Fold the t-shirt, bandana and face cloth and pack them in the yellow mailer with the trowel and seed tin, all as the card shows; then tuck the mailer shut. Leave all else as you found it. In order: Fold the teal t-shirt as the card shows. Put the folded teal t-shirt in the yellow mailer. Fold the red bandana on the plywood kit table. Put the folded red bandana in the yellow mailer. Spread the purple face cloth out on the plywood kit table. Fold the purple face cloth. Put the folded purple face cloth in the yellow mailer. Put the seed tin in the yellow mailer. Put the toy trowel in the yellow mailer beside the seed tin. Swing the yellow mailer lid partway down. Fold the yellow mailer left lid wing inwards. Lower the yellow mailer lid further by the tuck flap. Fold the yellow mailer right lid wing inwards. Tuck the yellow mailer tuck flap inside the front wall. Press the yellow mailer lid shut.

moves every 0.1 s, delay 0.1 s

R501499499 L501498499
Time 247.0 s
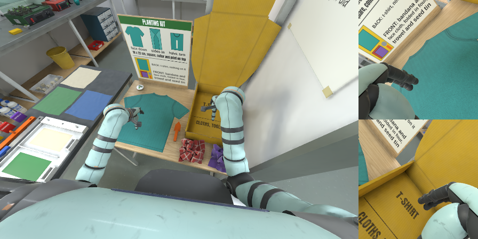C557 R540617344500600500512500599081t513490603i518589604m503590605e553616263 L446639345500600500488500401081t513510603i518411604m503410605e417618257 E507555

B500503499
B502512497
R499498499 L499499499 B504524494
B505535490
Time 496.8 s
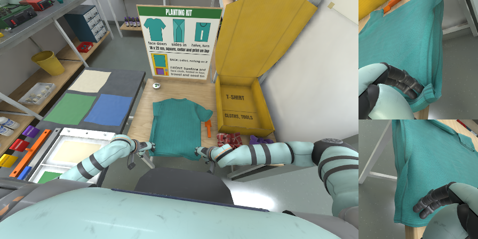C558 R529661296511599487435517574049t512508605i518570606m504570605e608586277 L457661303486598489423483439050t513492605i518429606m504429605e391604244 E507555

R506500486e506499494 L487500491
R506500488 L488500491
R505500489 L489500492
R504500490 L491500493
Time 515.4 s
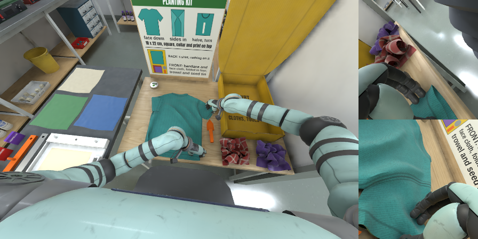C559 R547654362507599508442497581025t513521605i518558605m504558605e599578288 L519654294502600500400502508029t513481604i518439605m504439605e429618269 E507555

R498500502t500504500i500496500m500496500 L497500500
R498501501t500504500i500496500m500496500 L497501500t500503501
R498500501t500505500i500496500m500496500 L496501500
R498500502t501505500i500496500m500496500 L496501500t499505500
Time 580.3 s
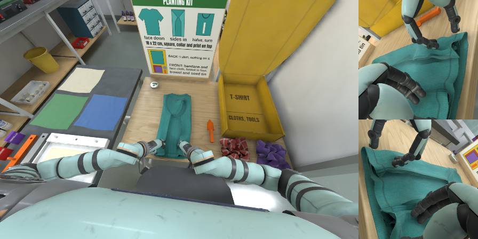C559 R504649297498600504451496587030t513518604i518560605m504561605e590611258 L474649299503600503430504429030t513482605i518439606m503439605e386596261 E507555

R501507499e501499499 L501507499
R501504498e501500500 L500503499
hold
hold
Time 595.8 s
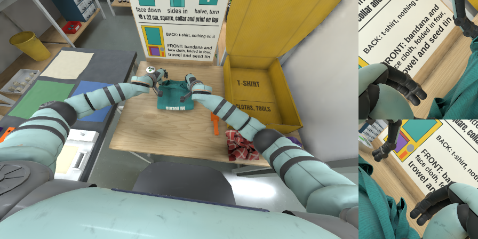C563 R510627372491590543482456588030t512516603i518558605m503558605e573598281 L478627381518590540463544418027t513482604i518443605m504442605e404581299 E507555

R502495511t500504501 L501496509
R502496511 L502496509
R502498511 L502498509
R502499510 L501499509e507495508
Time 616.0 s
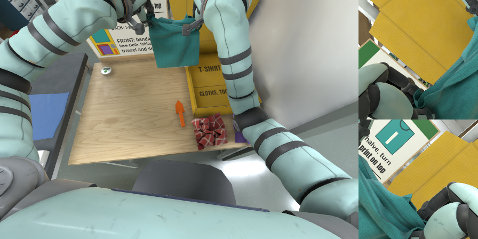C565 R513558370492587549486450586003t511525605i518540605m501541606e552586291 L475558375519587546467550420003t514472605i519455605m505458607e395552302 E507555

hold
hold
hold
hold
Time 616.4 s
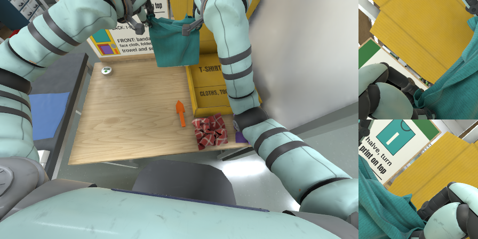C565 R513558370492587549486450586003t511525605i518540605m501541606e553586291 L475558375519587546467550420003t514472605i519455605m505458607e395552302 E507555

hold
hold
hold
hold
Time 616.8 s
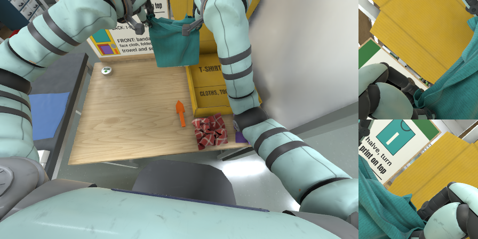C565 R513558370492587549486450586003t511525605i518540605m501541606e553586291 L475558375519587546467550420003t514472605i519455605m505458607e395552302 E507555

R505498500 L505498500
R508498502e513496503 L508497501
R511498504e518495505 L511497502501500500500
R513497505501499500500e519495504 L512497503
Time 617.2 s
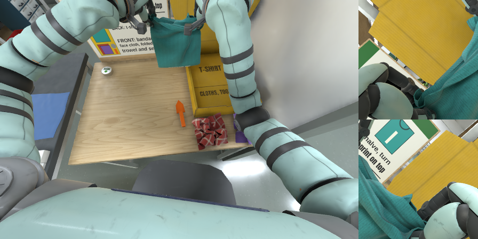C565 R515558371492587549486450586003t511525605i518540605m501541606e555585292 L476558375519587546467550420003t514472605i519455605m505458607e397552303 E507555

R513497506e522494504 L513497504501499500500
R514496506501500501500e524491504 L514497505501499499500
R517497507501500501500 L516497505
R518498508501499500500 L517497505501500500500
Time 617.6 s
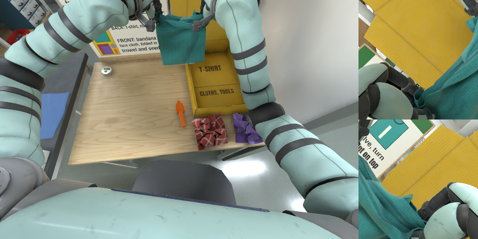C565 R520557374492586550486449585003t511525605i518540605m501541606e564582294 L482557378519586547468551420003t514472605i519455605m505458607e402553307 E507555

R518498509502499500500 L517498506502499500500
R519497510 L518497507
R520498511501499501500 L520497508501500499500
R520498511502499501500 L521498509502500499500
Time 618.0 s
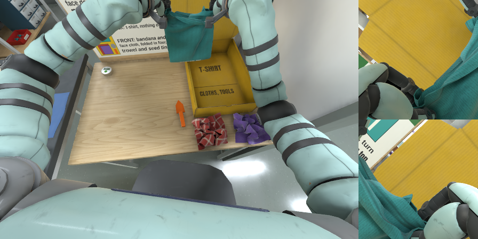C565 R528557379491585551485448584003t511525605i518540605m501541606e570581294 L489557381519585549468552421003t514472605i519455605m505458607e409554311 E507555

R521498512 L521498509502499499500
R521498513502500500500 L521498509
R521498514502499500500 L522498510502499499500
R523498515502498500500 L523498511503498499500
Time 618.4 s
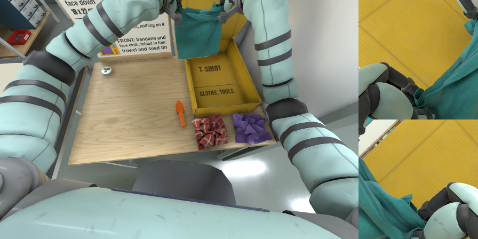C565 R537557385490584553484446583003t511525605i518540605m501541606e575579294 L499557386519584550470554421003t514472605i519455605m505458607e419555314 E507555

R525499516502498501500 L525499511503498499500
R526499517503499501500 L527499512
R526499518503499500500 L527500513503498499500
R525500519502498500500 L526500513503498499500
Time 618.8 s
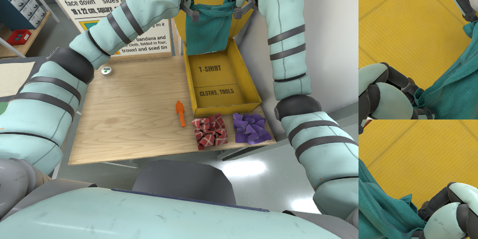C565 R548557393488582555483443581003t511525605i518540605m501541606e581575294 L510557392519583553472556422003t514472605i519455605m505458607e431555317 E507555

R523501518502498501500 L524500513503498499500e530494503
R521501517503499501500 L520501512503498499500
R516501516503499501500 L515502511503498499500
R511501514503498500500 L509503510503498499500
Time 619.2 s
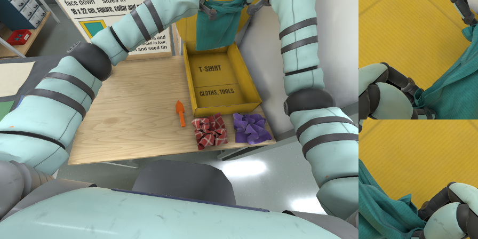C565 R558558402485581557481441578003t511525605i518540605m501541606e584570295 L520558398518580557475559424003t514472605i519455605m505458607e444553318 E507555

R505504511503499500500 L503506509503499499500
R501506509504500501500 L499509508504500499500
R498513508504500501500 L498515507504500498500
R498519507503500501500 L497519506503500498500
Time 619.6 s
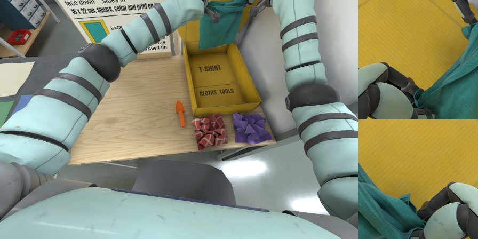C565 R561560408483578561480437575003t511525605i518540605m501541606e583567296 L523561403518577561477563426003t514472605i519455605m505458607e448554318 E507555

R498520505503500501500 L498520504503500499500
R499520502503500500500 L499519502
R499519500502500500500 L499517500
R499517499 L499516499501500500500
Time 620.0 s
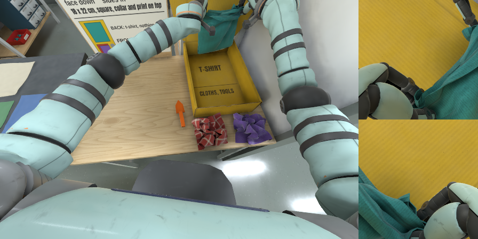C565 R561570411483575564481433572003t511525605i518540605m501541606e581570296 L523570406519575563478566428003t514472605i519455605m505458607e450560316 E507555

R498515498 L499515498
R499515498 L499515499e504504498
R499514498 L499513499
R499512498 L499511498
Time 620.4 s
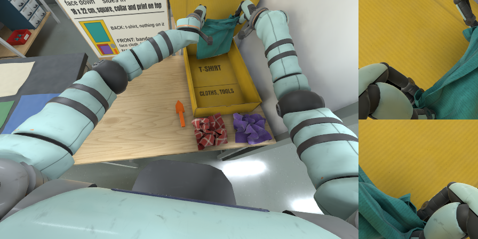C565 R561577412482574565481433572003t511525605i518540605m501541606e580573295 L523578406519574564478567429003t514472605i519455605m505458607e450563315 E507555

R499510498 L499509498
R499508497 L498507499
L499504499
R498499497 L499500498
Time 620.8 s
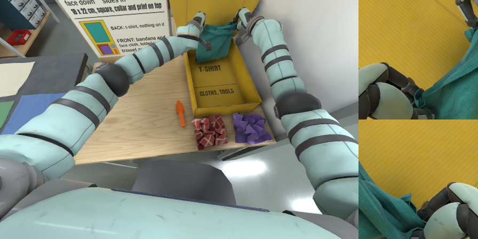C565 R561583412482574565481433572003t511525605i518540605m501541606e579574294 L523583406519574564478567429003t514472605i519455605m505458607e451566314 E507555

hold
hold
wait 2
R498497497
R497496496 L498497498
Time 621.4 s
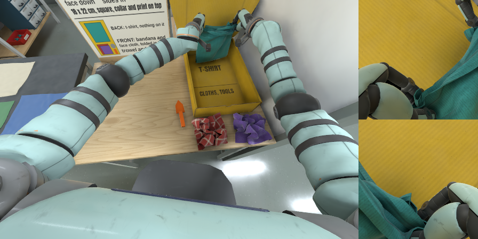C565 R561584412482574565481433572003t511525605i518540605m501541606e579575294 L523584406519574564478567429003t514472605i519455605m505458607e451566314 E507555

hold
hold
hold
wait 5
Re492500502
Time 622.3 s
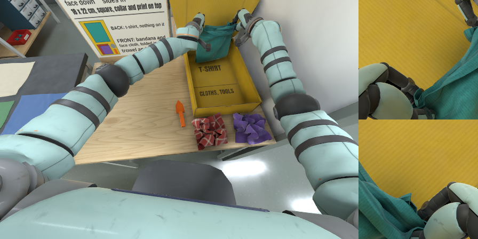C565 R561584412482574565481433572003t511525605i518540605m501541606e579575294 L522584406519574564478567429003t514472605i519455605m505458607e450566314 E507555

Re485503502
Re482504503
Re482503503
Re483501503
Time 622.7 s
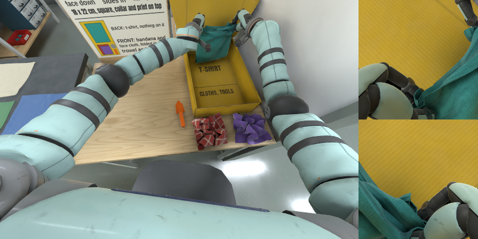C565 R561584412482574565481433572003t511525605i518540605m501541606e574577295 L522584406519574564478567429003t514472605i519455605m505458607e451566314 E507555

hold
hold
hold
hold
R496501497 L496501497
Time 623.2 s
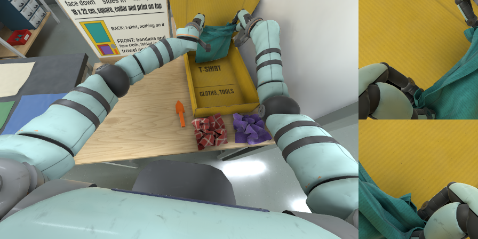C565 R561584412482574565481433572003t511525605i518540605m501541606e570578295 L523584406519574564478567429003t514472605i519455605m505458607e451566314 E507555

R494505495 L494505496499500500500
R493506493499500499500 L493507494
R494506492498500499500 L494508492499500500500
R497507489497500499500 L497507490497500501500
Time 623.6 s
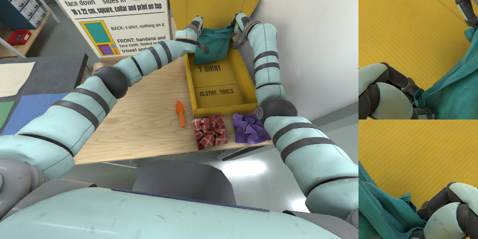C565 R559587410483575564481434572003t511525605i518540605m501541606e569581294 L521587405519575563478566428003t514472605i519455605m505458607e448568314 E507555

R499505486496500499500e505509494 L500506487495500501500
R501505484495500499500 L501505484495500501500
R501505482494499499500 L501505482495500502500
R501506482494499499500 L502506482494500502500
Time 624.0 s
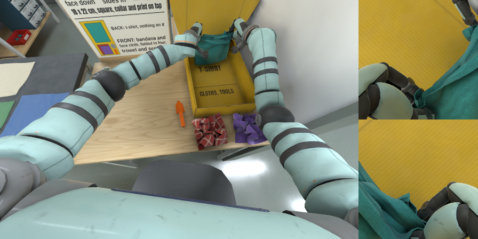C565 R558590406484578560480438576003t511525605i518540605m501541606e570586290 L520590401518578559477562425003t514472605i519455605m505458607e446571313 E507555

R502507482494500498500 L502507482494500502500e499501500
R503507482494500498500 L503507482494500502500
R503508483494500498500 L503508483494500502500
R503509484494500498500 L503509484494500501500
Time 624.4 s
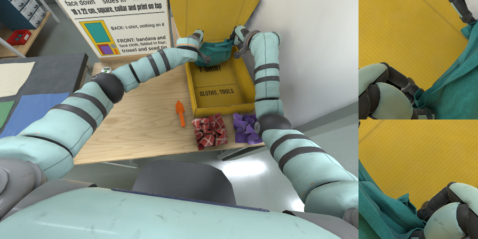C565 R560594397486584552478446582003t511525605i518540605m501540606e572591286 L522594392515584551475554419003t514472605i519455605m505458607e444572313 E507555

R502509485495500499500 L503509485494500501500
R501509486495500499500 L502509486495500502500
R501508488495500499500 L502508487495500502500
R501507489495500499500 L501507489495500501500
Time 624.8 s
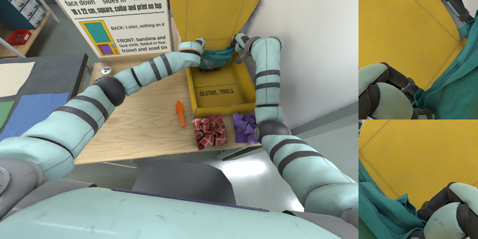C565 R561599391488589545477454586003t511525605i518540605m502540606e572595283 L523599386513589544474546415003t514472605i519455605m505458607e444575312 E507555

R501506491496500499500 L501506491496500501500
R501505492497499499500 L501505492497500501500
R500503494498499499500 L501504494498500501500
R500501496498500499500 L500501496
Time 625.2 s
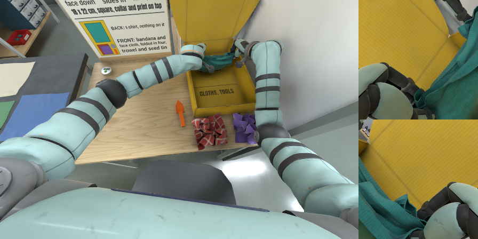C565 R562603387489591539476459588003t511525605i518540605m502540606e573597281 L524603382512592538473540412003t514472605i519455605m505458607e445577311 E507555

L499499498499500500500
R499498499500500500500
hold
hold
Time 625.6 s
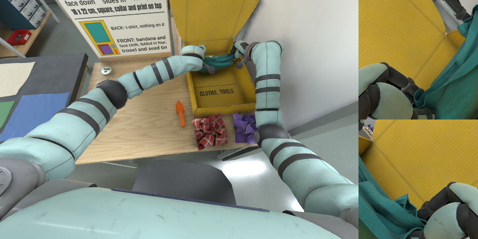C565 R562604386490592538476461589003t511525605i518540605m502540606e573597281 L524604381511592537473539412003t514472605i519455605m505458607e445577311 E507555

R500498499
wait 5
R500500496499500500500 L500500497
R501502494 L501502494499500500500
R501503492498500499500 L502504492497500501500
R502505490497500499500 L502505491497500501500
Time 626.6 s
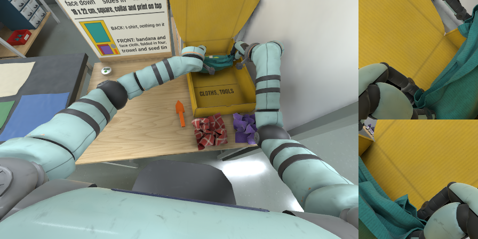C565 R562605385490592537476462589003t511525605i518540605m502540606e573598280 L524605380511592536473538412003t514472605i519455605m505458607e445577310 E507555

R502507489496500499500 L501507490496500501500
R502507489495500499500 L501508489495500501500e502500500
R501509488495500498500 L502509488495500501500
R501510488495500498500 L501510488495500502500
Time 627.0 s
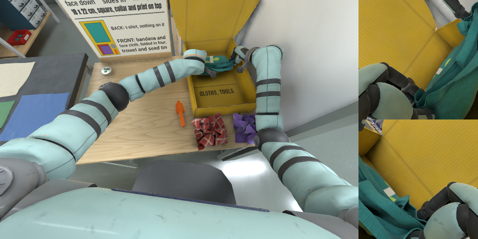C565 R563608381491594532476467591003t511525605i518540605m502540606e574599278 L525608377510594531473533410003t514473605i519455605m505458607e446579310 E507555

R500510488495500499500 L501511488495500502500
R500510488495500499500 L501510489495500501500
R500511490495500498500 L500510490495500501500
R500511492495500498500 L500510492495500502500
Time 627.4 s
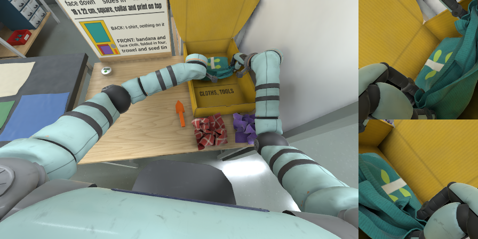C565 R564614376493597524475475594003t511525605i518540605m502540606e574602275 L526614371507597523472524407003t514473605i519455605m505459606e447581309 E507555

R500510493495500499500 L500510493496500501500
R500509495496500499500 L500509495497500501500
R499507496497500499500 L500507496497500501500
R499505497498500500500 L499505497497500501500
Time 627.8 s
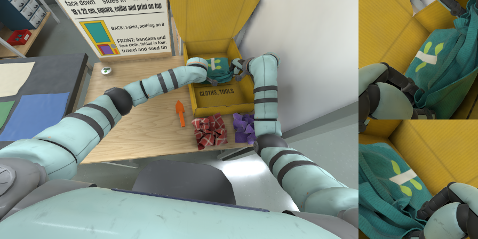C565 R564619373495598517475482595003t511525605i518540605m502540606e574603274 L526619368505598517471518406003t514473605i519456605m505459606e448582307 E507555

R500502498498500500500
R500499499
hold
hold
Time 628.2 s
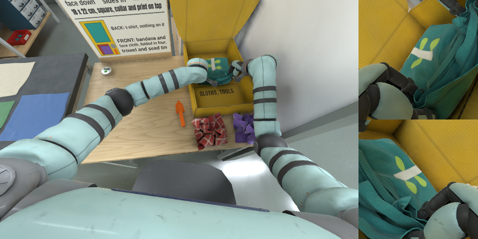C565 R564621372496599515475485596003t511525605i518540605m502540606e573602274 L526621368504599515471515405003t514473605i519456605m505459606e449582307 E507555

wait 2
R500499500 L500499500
R500499501
hold
R500498499
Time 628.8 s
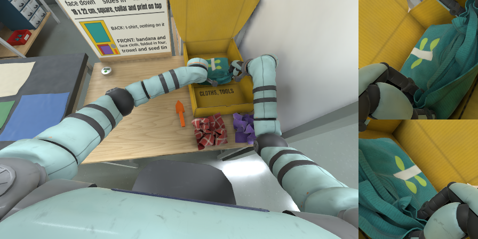C565 R564621373496599515475485596003t511525605i518540605m502540606e574602275 L526621368504599515471515405003t514473605i519456605m505459606e449582307 E507555

hold
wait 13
R500499501 L499500500
R500500503500501499500 L500501502499499500500
R500501505499501499500 L501501504499498500500
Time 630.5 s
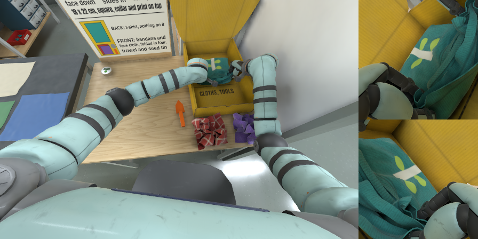C565 R564621373496599515475485596003t511525605i518540605m502540606e574602275 L526621368504599515471515405003t514473605i519456605m505459606e449582307 E507555

R500502507498501499500 L501501506498497500500
R499501509498502500500 L500501508498497500500
R498500510499502500500 L499501509499498501500
R498500511499501499500 L499500511499499501500
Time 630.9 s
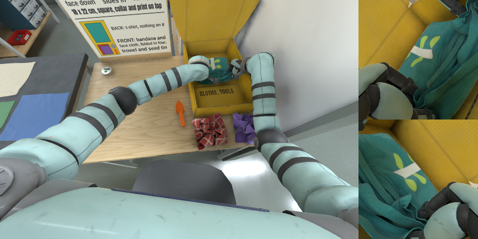C565 R564622376497599512477487596003t511524605i518540605m502540606e573599278 L527622371504599512475513404003t514473605i519456605m505459606e453581308 E507555

R499499512 L498500512499499500500
R499499513 L498500513
R498500513 L498499513500500500500
R498499512500500500500 L498499512
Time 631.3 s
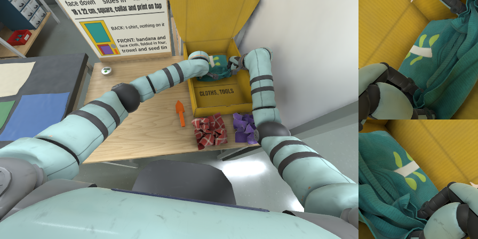C565 R564623382497599511477489597003t511524605i518540605m502540606e572595283 L526623377503599511476511404003t514473605i519456605m505459606e456578309 E507555

R498498510 L498499511500500500500
R499499508 L498499509
R499499506499500499500 L498499506500500500500
R499499503 L499499503
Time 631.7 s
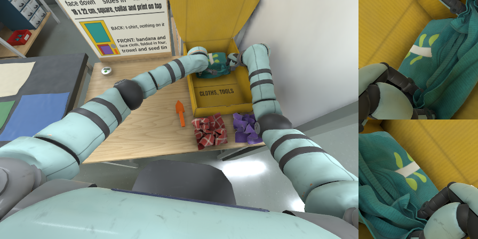C565 R563623387497599511477489597003t511524605i518540605m502540606e571590287 L526623381502599511476511404003t514473605i519456605m505459606e459575309 E507555

hold
hold
hold
R500499498 L499499498499500500500
R501499498499500500500t503519494i499492496m502496497 L498499498t500483494i498507497m499504497
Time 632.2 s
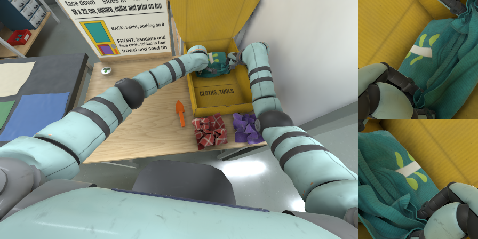C565 R563623388498599510477490597003t511524605i518540605m502540606e571588289 L526623383503599511476511404003t514473605i519456605m505459606e460574310 E507555

R501499497t502509497i500505501m501505499 L498499498498500501500t499493497i499498499m499495498
R501498496498500500500t501500499i500514501m501514500 L498499497498500501500t499503499i500490500m499489499
R502498495497500499500t501496499i500515500m501514499 L498498496498500500500t499506499i500489500m499488499
R502498495497500499500t501494500i500514499m501513499 L498498496497500500500t499507500i500490500m499488500
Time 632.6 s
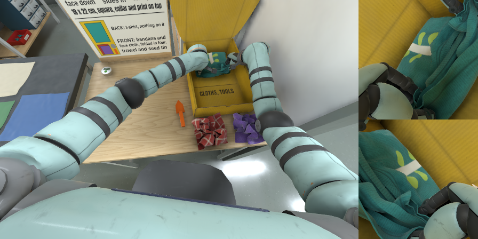C565 R564623387498600508477492597007t512527604i518546606m503546606e571588288 L525623382502600508476508403007t514472604i518452605m504453605e460574309 E507555

R501498494497500499500t500496500i500511499m501506500 L498498495497500501500t499505500m500493500
R501497494497500499500t500499500 L498497494497500501500t500502500i500499500m500497500
R500496493496500499500m500499500 L499495494496500501500
R500494493496500499500t500503500i500504500m499500500 L500493493496500501500t500499500m500501500
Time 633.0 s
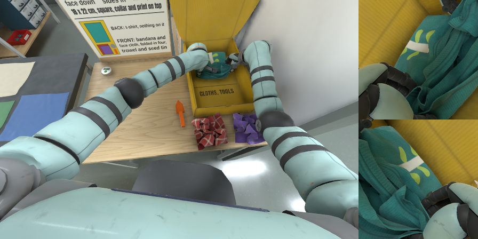C565 R565623385499600503477497597025t513522604i518560604m504558605e572588288 L525623380501600503476503403024t513479604i518442605m503443605e460574309 E507555

R500491492496500499500t501509498i500497500m500498499 L500491492496500501500
R500490491495500499500t501514496i500492499m500496498 L500490491495500501500
R499492490495500499500t501515495i500489498m500495498 L500492490495500501500e502494502
R500494488496500499500t501510497m500497499 L500494488496500501500e500496502
